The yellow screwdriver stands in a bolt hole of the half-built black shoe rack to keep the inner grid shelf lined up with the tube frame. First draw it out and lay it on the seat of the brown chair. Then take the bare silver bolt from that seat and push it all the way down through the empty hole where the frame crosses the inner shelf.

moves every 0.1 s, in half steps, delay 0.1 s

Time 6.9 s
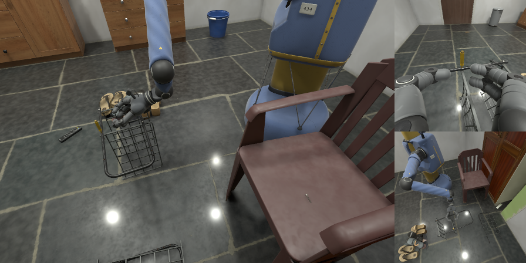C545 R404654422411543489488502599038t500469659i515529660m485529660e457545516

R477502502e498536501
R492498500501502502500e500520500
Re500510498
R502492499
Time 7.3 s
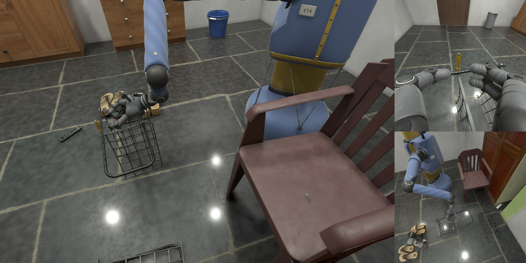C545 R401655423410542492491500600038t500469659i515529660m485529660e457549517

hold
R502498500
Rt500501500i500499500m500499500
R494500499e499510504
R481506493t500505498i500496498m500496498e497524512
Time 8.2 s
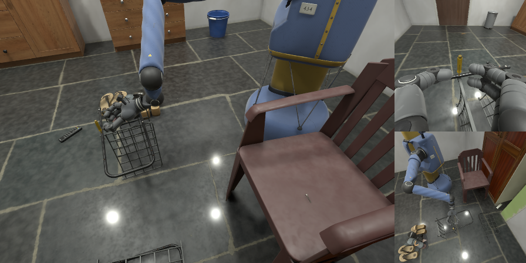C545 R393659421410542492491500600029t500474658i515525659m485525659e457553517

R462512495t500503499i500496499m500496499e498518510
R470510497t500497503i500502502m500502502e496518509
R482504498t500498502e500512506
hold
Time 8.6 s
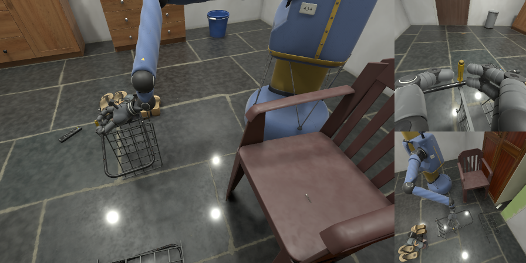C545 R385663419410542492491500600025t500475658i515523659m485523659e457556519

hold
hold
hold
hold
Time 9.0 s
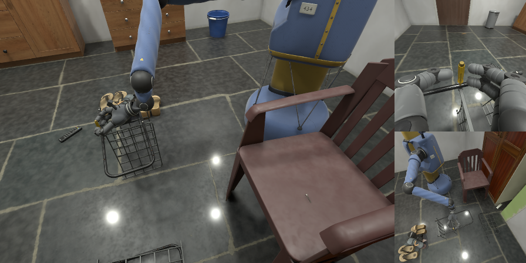C545 R384663419410542491491501600028t500474658i515524660m485524660e457556519

hold
hold
R503494503
hold
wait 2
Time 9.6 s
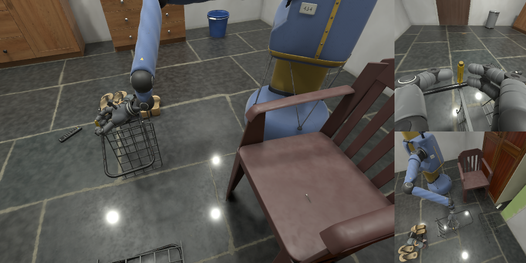C545 R385663420410542491490501600028t500474658i515524660m485524660e456556520

R498498500500500506500t500505500i500496500m500496500
R494500500499500512500t500506500i500495500m500495500
R494502500499500514500i500495500m500495500
R496498501499500514500t500503500i500495500m500495500
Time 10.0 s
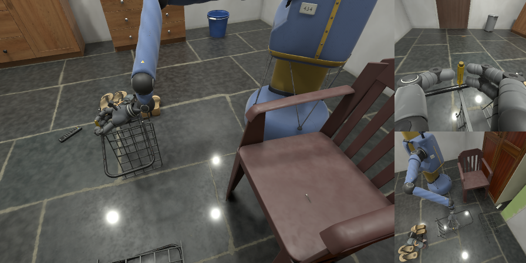C545 R383663420407536491491500600018t500479658i515520660m485520660e457557518

Rt500502500i500495500m500495500
R501498502501500504500t500503500i500495500m500495500
Rt500503500i500495500m500495500
Rt500504500i500495500m500498500
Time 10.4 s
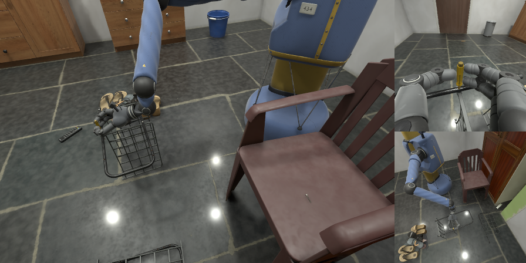C545 R383663420406532491491500600011t500482659i515515660m485515661e457558517

Rt500499500i500498500m500500499
Rt500501499i500499499m500498499
Rt500502498i500498498m500496498
Rt500503498m500497499
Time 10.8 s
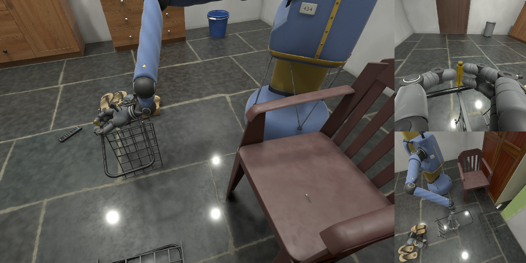C545 R383663420406532491491500600010t500481659i515513660m485515660e457558517

Rt500503498m500497499
hold
Rt500503499
hold
R502492500
R500490500
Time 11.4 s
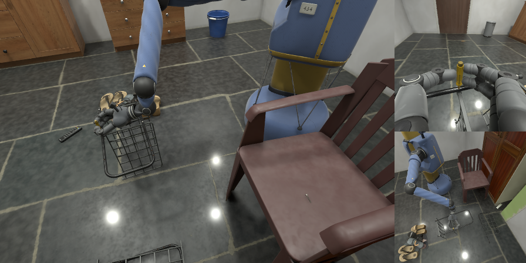C545 R383663420406533491491500600009t500482658i515513660m485514660e457558517

R500484500
R502480500
R502478500
R502480500
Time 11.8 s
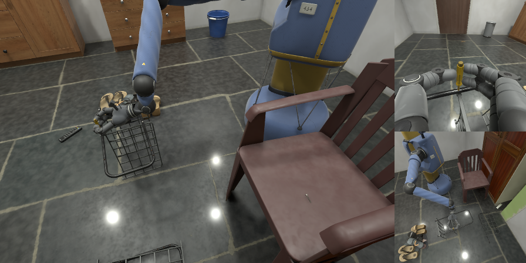C545 R383660420406533491491500600009t500482658i515513660m485514660e457557518

R502486499
hold
R500494500
hold
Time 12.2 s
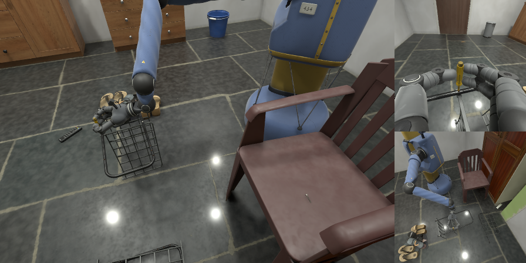C545 R383659420406533491491500600009t500482658i515513660m485514660e457556518

hold
R502496500
R502494500
R502478500
R502460500
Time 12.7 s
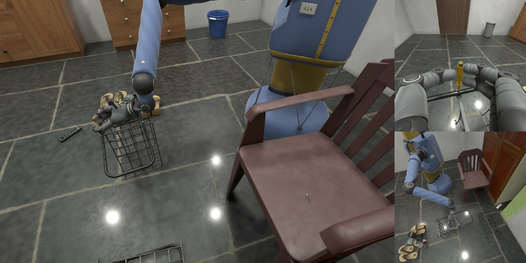C545 R383658420406532491491500600009t500482658i515513660m485514660e457556519

R502440500
R502430500
R508426500499498498500
R517432498498494491500
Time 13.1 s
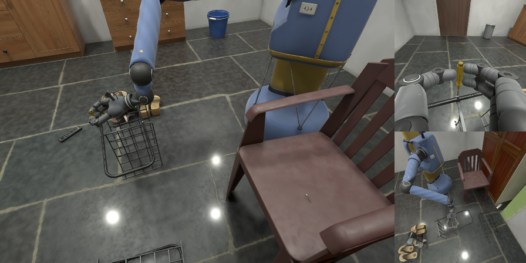C545 R383645420406533490490500599009t500482658i515513660m485514660e456551524

R536458497494486482500
R558486492492478473500
R575504490490472465500
R588506485489468460500
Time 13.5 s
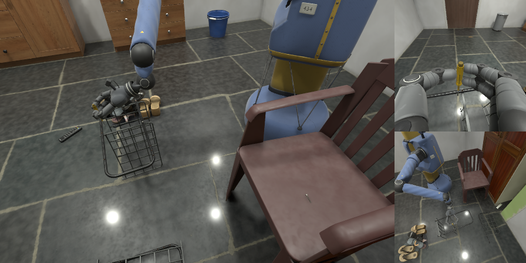C545 R394641418416548476477508597009t500482658i515513660m485514660e454544539

R599506481488468456500
R607506477487470453500e501500572
R612506472489472454500e502496550
R617506469489474454500
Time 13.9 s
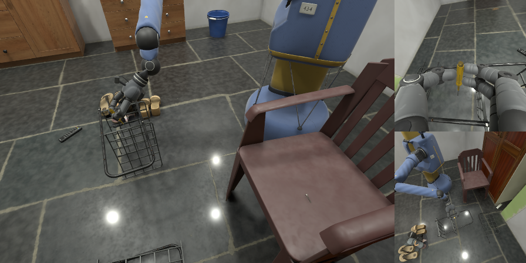C545 R416644412441568456463525589009t500482658i515513660m485514660e455543553

R618504465490478456500
R618506465492480459500
R617506459493482461500e500500492
R616506457493484461500
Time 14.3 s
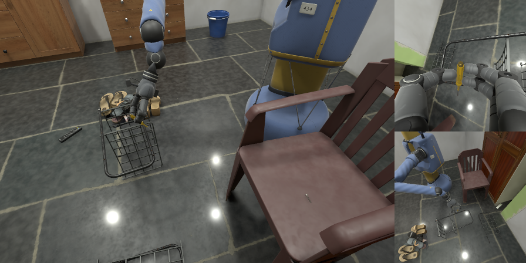C545 R441646404468577445461542582009t500482658i515513660m485514660e455544555

R615504452495486464500
R614508454498486467500
R615506450500486467500e499504446
R612506447500488467500e500502440
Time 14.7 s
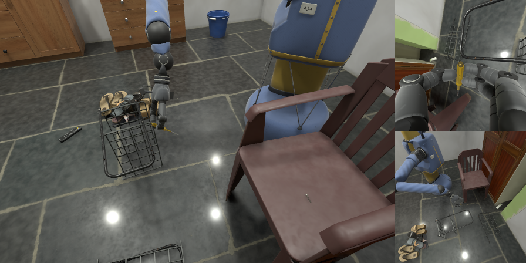C545 R465648394492581442465552578009t500482658i515513660m485514660e454544547

R613504444502488467500e502500433
R611506443503488470500
R611502441507488473500
R611502441509488473500
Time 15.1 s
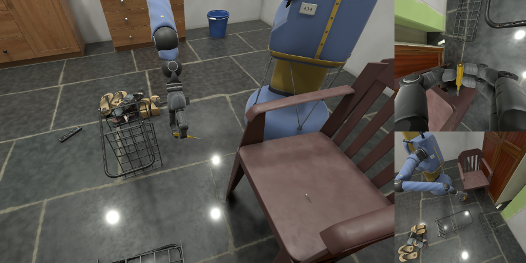C545 R489649382514582444470557576009t500482658i515513660m485514660e455544532

R612500439511488474500e513500404
R609502443512488476500
R611498441515488479500
R612502445517486482500
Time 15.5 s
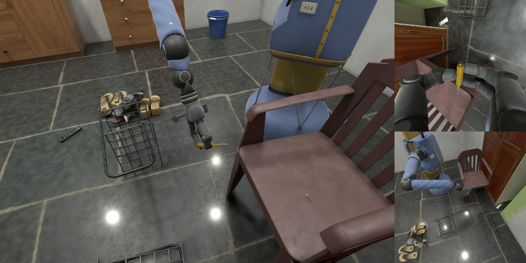C545 R512650370533582454473555579009t500482658i515513660m485514660e459544511

R614500446518486484500e537500385
R617498453519488488500e543496385
R620496458523488491500e550494383
R622496464522488495500e558492383
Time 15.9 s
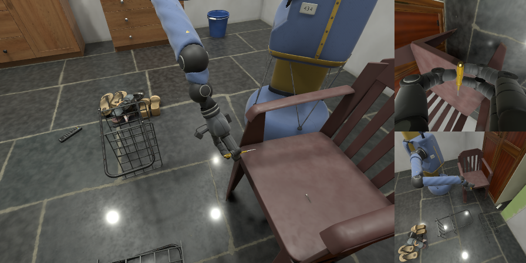C545 R537650360544584469471546584009t500482658i515513660m485514660e467543487

R624500473523488499500
R626498482524488504500
R627500488525488508500
R628500492524490512500
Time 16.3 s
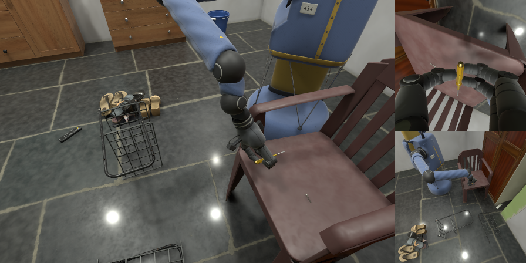C545 R563651355545589488463530588009t500482658i515513660m485514660e482540462

R625502496523490516500e603474385
R626504500522490520500e615472386
R619502501519490521500e621470394
R609504502517492523500
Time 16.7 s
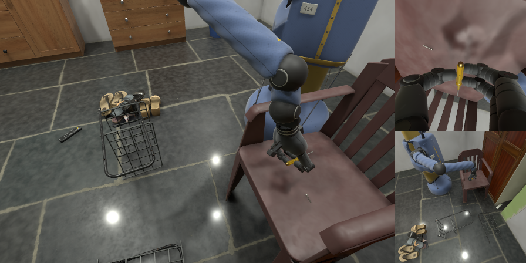C545 R588652355533594505454511588009t500482658i515513660m485514660e504534440

R582518502514494518500
R551538502509496513500
R522542501505498505500
R508534500
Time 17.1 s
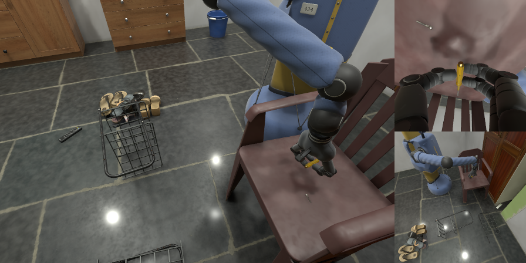C545 R600659356524596513451500587009t500482658i515513660m485514660e520535428

R502518500
hold
hold
R500498500
hold
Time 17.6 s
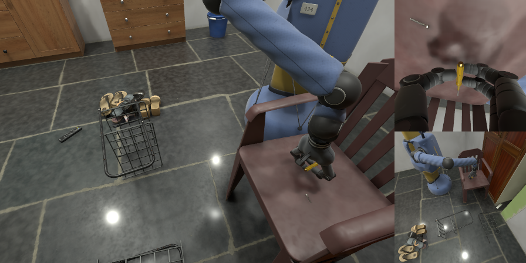C545 R600661356524596513451500587009t500482658i515513660m485514660e520537428

hold
R500500500
hold
hold
hold
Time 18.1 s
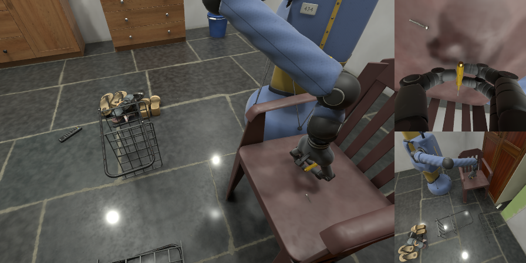C545 R600662356524596513451500587009t500482658i515513660m485514660e520537428

R500500500
R500504500
R502508500
R502510500
R502510500
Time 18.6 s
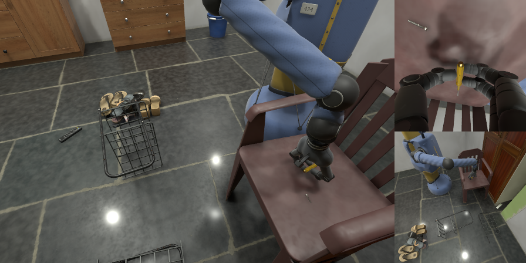C545 R600663355524596513451500587009t500482658i515513660m485514660e520538427

R501510502
R501510502
R502510500
R502508500
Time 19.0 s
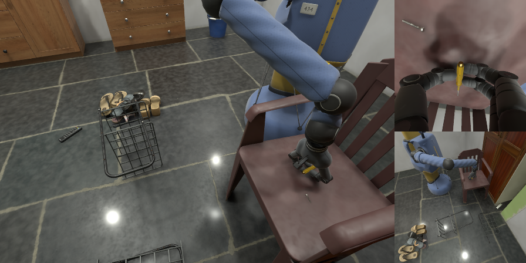C545 R600666356524596513451500587009t500482658i515513660m485514660e520540427

R502508500
R502496500
hold
hold
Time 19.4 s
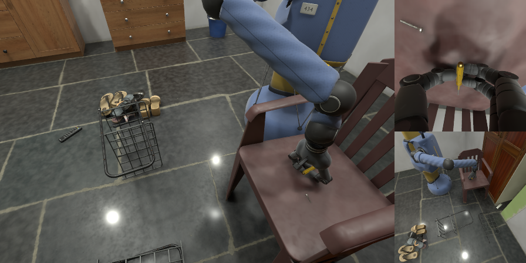C545 R600666356524596513451500587009t500482658i515514660m485514660e520540427

R500498500
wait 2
Rt500502499
Rt500501500i500499500m500499500
Rt500499500i500501500m500501500
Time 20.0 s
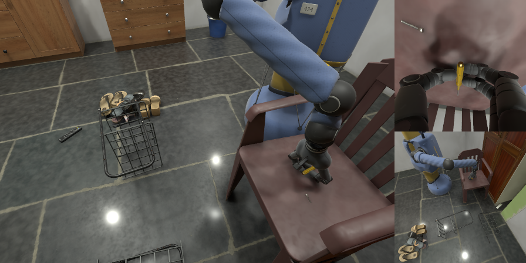C545 R600666355524596513451500587009t500482658i515514660m485514660e520540427

Rt500498500i500502500m500502500
Rt500496500i500504500m500504500
Rt500495500i500505500m500505500
Rt500497500i500506500m500505500
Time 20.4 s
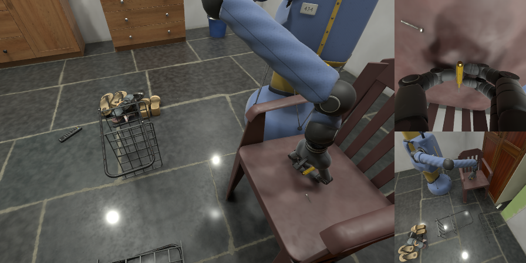C545 R600666355524596513451500587015t500479659i515516660m485517661e520540427

hold
hold
hold
hold
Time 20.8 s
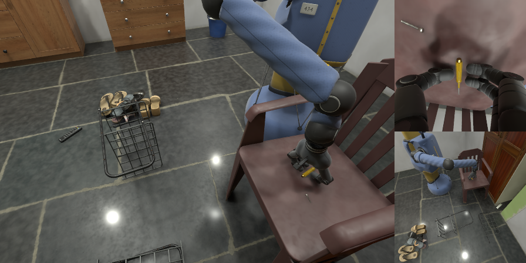C545 R600666355524596513451500587022t500477659i515521660m485521661e520540427

Ri500501501
hold
Ri500502501
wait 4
R503498503
hold
hold
hold
R500484500i500501501
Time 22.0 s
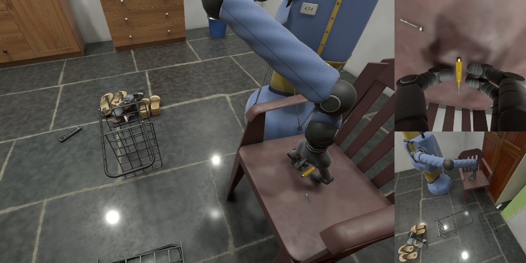C545 R600666356524596513451500587022t500477659i515522660m485521661e520540427

R500468498
R498454491497496503500
R494454482497492505500i500499500
R488468466493484511500i500499499
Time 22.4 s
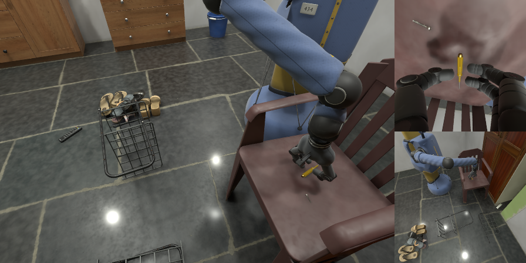C545 R600658354522597512449501586023t500477659i515523661m485521661e521534427

R485488453490478514500
R485500443488474516500
R481500442485474517500
R483500444485476517500
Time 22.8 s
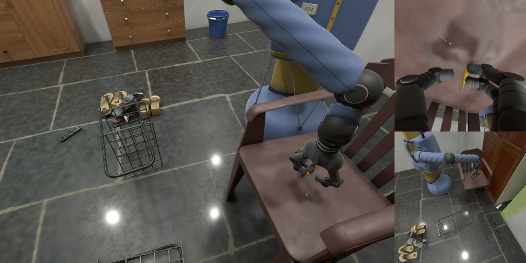C545 R595658343511599508434501575022t500477659i515522660m485521661e532528422

R484500449486478515500
R488506458488480514500
R489512468491484510500
R496518483494492507500
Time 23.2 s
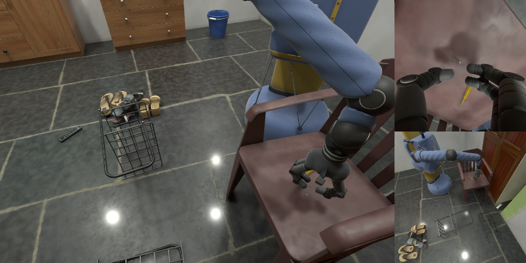C545 R592659333501600501424500565022t500477659i515522660m485521661e541526419

R499522496
R502514500
R502504500
hold
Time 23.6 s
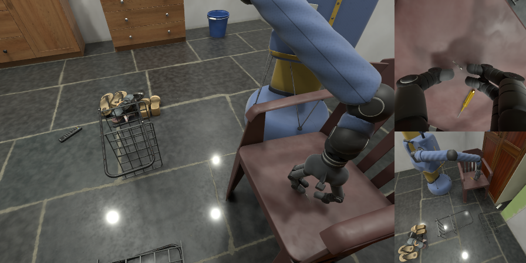C545 R592662332500600500424500564022t500477659i515522660m485521661e541528418

hold
R502500500t500501500m500499499
R502504500t500504498i500497499m500496498
R502508500t500503500i500497500m500496500
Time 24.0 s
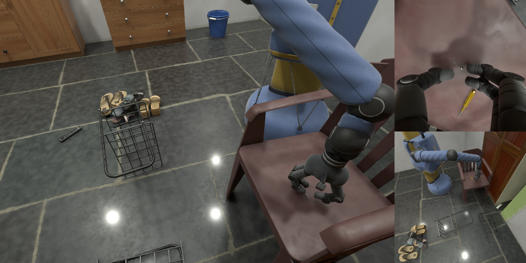C545 R592663332500600500424500565020t500478658i515521660m485520660e542528418

R502510500t500503499i500497499m500497499
R502510500t500500501i500499501m500499501
R502510500t500502499i500498499m500498499
R500510500t500506497i500494498m500494498
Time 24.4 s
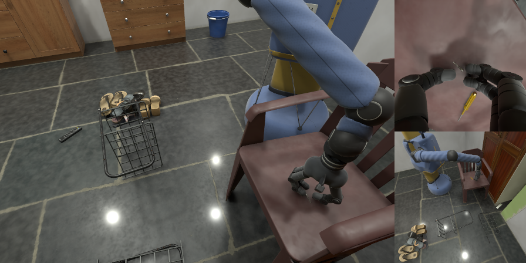C545 R592666332500600500424500565015t500480658i515518660m485517660e542530417

R500510500t500501500i500499500m500499500
R502510500t500503499i500497499m500497499
R502510500t500498503i500502502m500503502
R502510500
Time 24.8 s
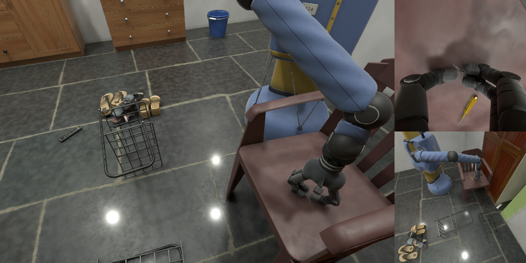C545 R592668332500600500424500565008t500484657i515515658m485514658e542532417

R502498500t500498502
Rt500497502m500503502
Rm500503501
R500500502i500502501
Rt500498501
Rm500502501
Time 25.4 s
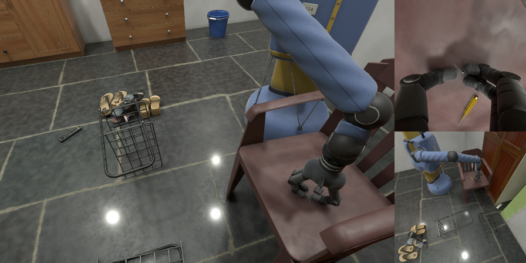C545 R592668332500600500424500565013t500482658i515517660m485517660e542532417

Rt500502501i500499501m500499501
Rt500505501i500496501m500496501
R500500500t500505500i500495500m500495500
Rt500504500i500495500m500495500
R502500500t500504500i500495500m500495500
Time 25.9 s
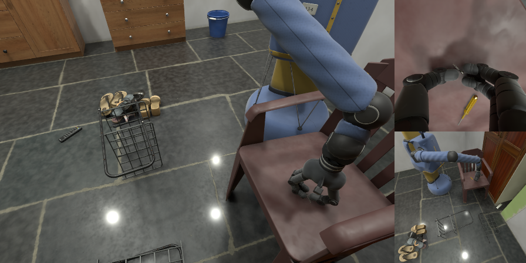C545 R592668332500600500424500565003t500487658i515512660m485513660e542532417

Ri500495500m500495500
Rt500504500i500495500m500495500
Rt500500499i500499499m500499499
Rt500504497i500497498m500497498
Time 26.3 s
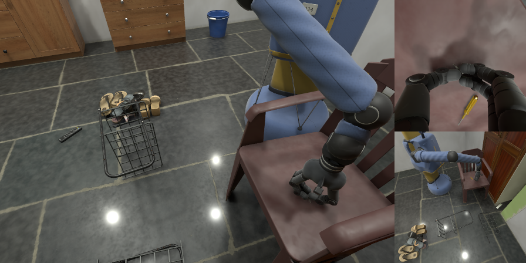C545 R592668332500600500424500565000t500490658i515507660m485508660e542532417

Rt500507496i500494497m500494497
Rt500508496
Rt500505497
Rt500505497i500495498m500496498
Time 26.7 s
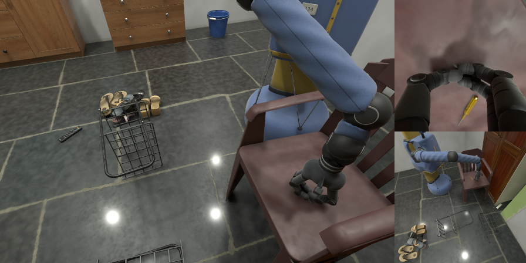C545 R592668332500600500424500565000t500493657i515506659m485505658e542532417

R500500500t500506497
Ri500494498m500495498
R502502500
hold
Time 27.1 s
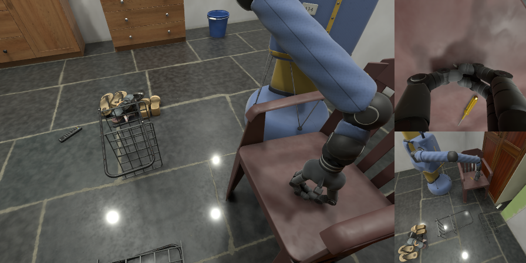C545 R592668332500600500424500565000t500493657i515506659m485504659e542532417

R501500502t500504497i500496498m500497498
hold
hold
hold
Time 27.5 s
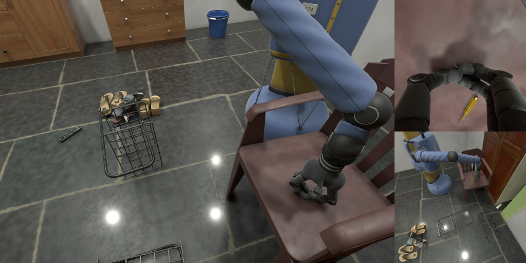C545 R592668332500600500424500565000t500493657i515505659m485504659e542532417

Rt500506497i500495498m500496498
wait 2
R502492500
R502484500t500504497i500496498m500497498
R500480500t500504498i500497498m500498499
R500478500
